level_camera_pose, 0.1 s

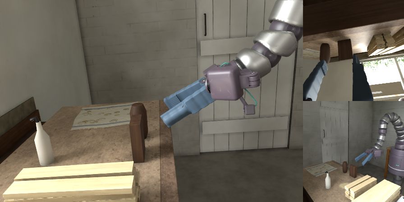R 22 241 608, -85 52 2, -2 0 -100, 96. Camera 367, -2 30 95, 100 8 0
R506560402415552502498500400096

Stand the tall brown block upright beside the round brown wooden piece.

done
